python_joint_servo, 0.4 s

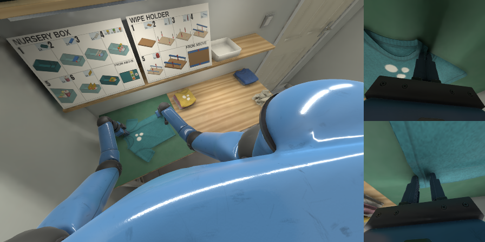R joints -12 23 61 1 -59 4, 646 -89 18, 42 10 -90, -15 99 4, 27. L joints 3 27 57 12 -83 -87, 593 199 17, 3 -21 -98, 99 14 0, 4. Torso joints 767. Base. Camera 88 -27 856, 45 -20 -87, -41 -91 0
right.servo_j([-0.216, 0.395, 1.067, 0.012, -1.022, 0.069])
right.gripper.move(0.027)
left.servo_j([0.059, 0.468, 0.998, 0.215, -1.455, -1.516])
left.gripper.move(0.004)
torso.move(0.767)
base.move(0.000, 0.000, 0.000)

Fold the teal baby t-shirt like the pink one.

right.servo_j([-0.226, 0.404, 1.049, 0.009, -1.016, 0.079])
right.gripper.move(0.021)
left.servo_j([0.060, 0.472, 0.981, 0.216, -1.444, -1.519])
left.gripper.move(0.000)
